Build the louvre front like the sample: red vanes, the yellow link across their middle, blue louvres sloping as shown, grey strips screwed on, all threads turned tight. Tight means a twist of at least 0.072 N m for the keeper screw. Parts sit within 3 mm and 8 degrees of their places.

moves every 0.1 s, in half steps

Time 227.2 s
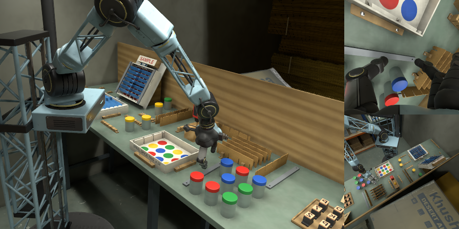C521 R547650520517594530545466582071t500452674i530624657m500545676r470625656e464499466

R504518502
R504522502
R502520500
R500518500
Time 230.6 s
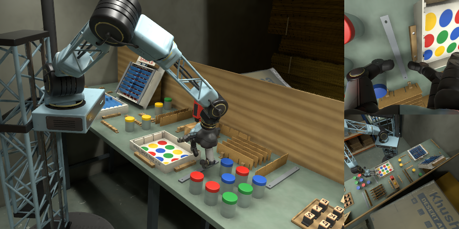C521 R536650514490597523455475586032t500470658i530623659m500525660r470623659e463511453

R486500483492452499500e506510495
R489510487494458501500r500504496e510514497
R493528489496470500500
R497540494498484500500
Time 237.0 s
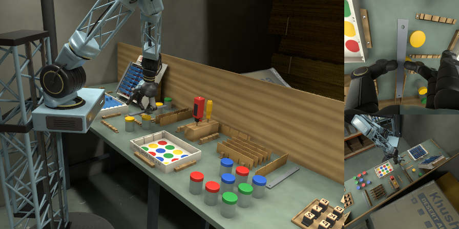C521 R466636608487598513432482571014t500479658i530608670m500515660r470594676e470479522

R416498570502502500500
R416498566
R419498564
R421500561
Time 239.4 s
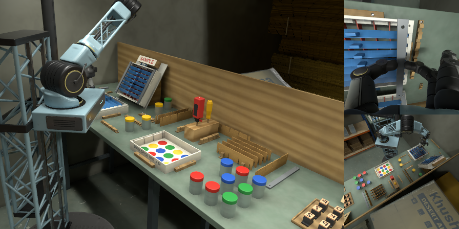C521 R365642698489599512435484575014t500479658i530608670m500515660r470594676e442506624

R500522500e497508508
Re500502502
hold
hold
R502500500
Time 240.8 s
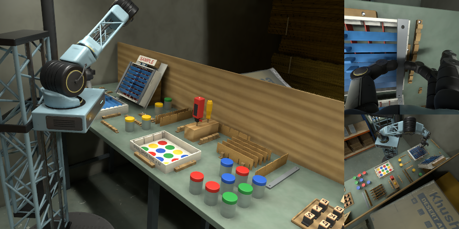C521 R361648701491599510435487575014t500479658i530608670m500515660r470594676e437512630

R491514507
R498510500
R500512500
R500512500
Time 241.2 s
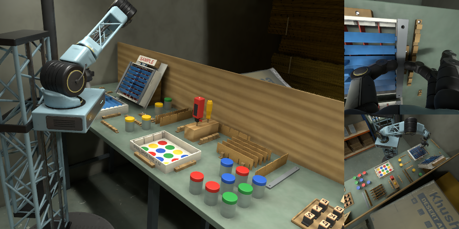C521 R360651702492599509435488575014t500479658i530608670m500515660r470594676e435513633

R500510500
R500506498
hold
hold
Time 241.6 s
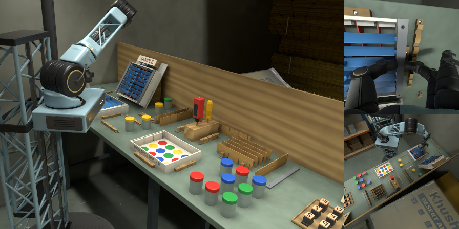C521 R359652702492599509435488575014t500479658i530608670m500515660r470594676e435514633

hold
Rt500506497m500490495
Rt500500499m500499500
Rt500499500m500501500
hold
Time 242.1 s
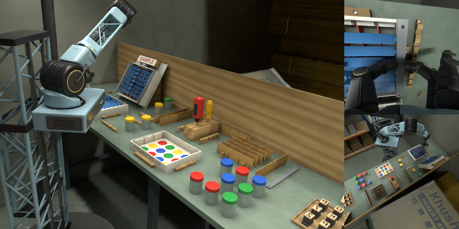C521 R359652702492599510435488575014t500478658i530608670m500515660r470594676e435514633

Rt500498500m500502500
Rm500502500
Rt500494500i500501499m500506500r500502499
Rt500492500i500508494m500508500r500515492
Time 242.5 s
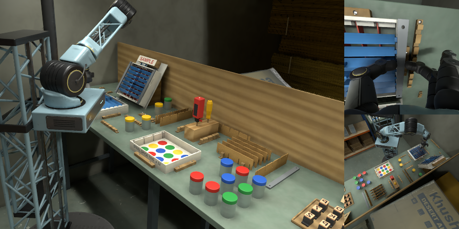C521 R359652701492599509435488575019t500476658i530608670m500518660r470595676e435514633

Rt500491501i500507495r500517491
Ri500514489r500517490
Rm500501500r500515490
Ri500509493r500513490
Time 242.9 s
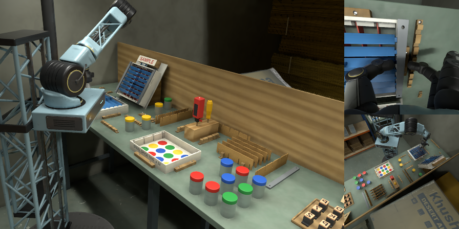C521 R359652701492599509435488575032t500469658i530617664m500525660r470615665e435514633

Rt500499501i500509492r500510492
Ri500505496
Rt500500501i500503497
Rt500501501
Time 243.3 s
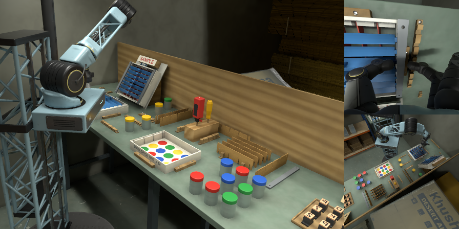C521 R359652701492599509435488575032t500469658i530624658m500525660r470624657e435514633

Ri500501499
Rt500502501i500504496
hold
Rt500504500i500503497m500496500
R500500502500498500500t500505500m500495500
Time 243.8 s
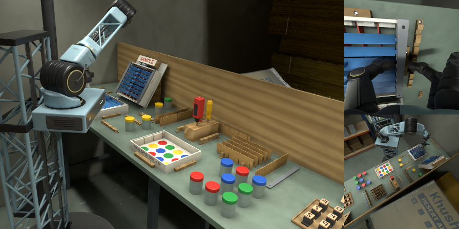C521 R359652701493599509435488575030t500471658i530622659m500524660r470624657e435514633

Rt500505500m500495500
Rt500504500i500503497m500495500
Rt500504500m500495500
Rt500504500m500495500
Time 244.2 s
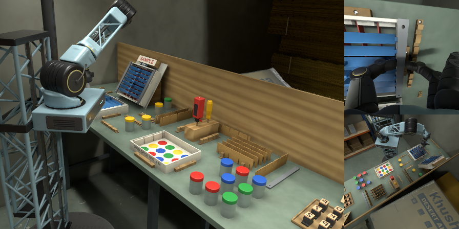C521 R359652702493599509434488574018t500476658i530621660m500518660r470624657e435514633

Rt500504500m500495500
Rt500504500m500495500
Rt500500499m500498499
Rt500502498i500502498m500495497r500497503
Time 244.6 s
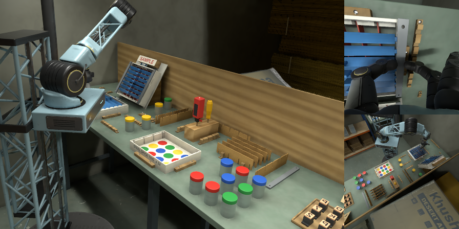C521 R359652702492599509434488574014t500478659i530621660m500515661r470624657e435514633

Ri500499501m500495496r500494505
Rt500504498i500496503m500494497r500493506
Rt500503499i500496503m500495498r500493505
Rr500493505
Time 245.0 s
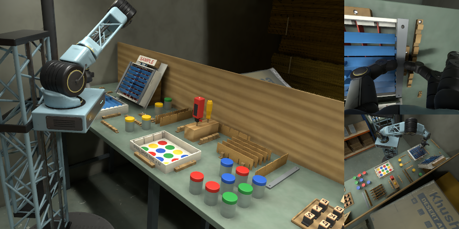C521 R359652702492599509434488574014t500478658i530617664m500515660r470618663e435514633

Ri500495503r500494504
Ri500495503r500493505
Ri500495503r500494504
Ri500495503
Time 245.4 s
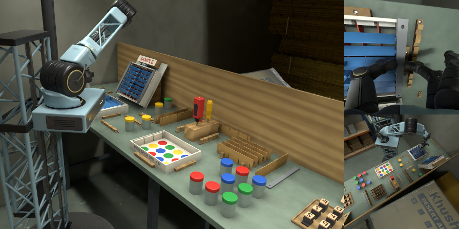C521 R359652702492599509434488574014t500478658i530611667m500515660r470609669e435514633

hold
Rt500501499i500499501m500498499r500500499
Rt500499500i500503498m500499500r500501499
Ri500503498m500501500r500502499
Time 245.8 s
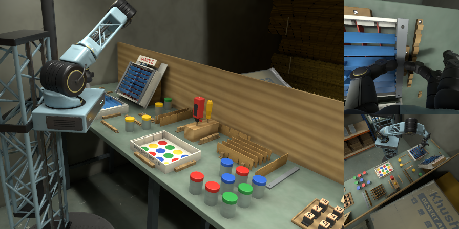C521 R359652702492599509434488574014t500477658i530610668m500515660r470608669e435514633

Rt500499500
Rt500499500m500502500
Rt500498500m500502500
Rt500494500i500501499m500506500r500501500
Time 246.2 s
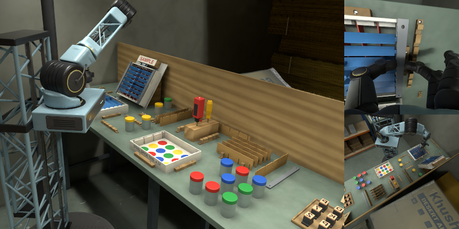C521 R359652702492599509434488574017t500476658i530611667m500517660r470610669e435514633

Rt500491501i500507495m500509500r500508495
Rt500491501i500510493m500507500r500511492
Ri500509493
Ri500507495r500507494
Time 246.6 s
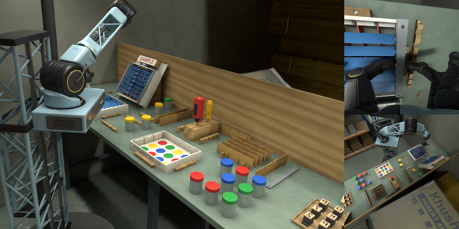C521 R359652702493599509434488574032t500469658i530620660m500524660r470620661e435514633

Rt500497500i500504496r500505496
Rt500499500i500503497
Rr500503497
Rt500500501
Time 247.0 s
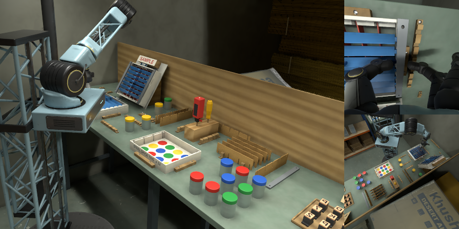C521 R359652702493599509434488574033t500468657i530624657m500524661r470624658e435514633

Rt500501501
hold
Rt500502501
hold
R500496500t500497501m500505500
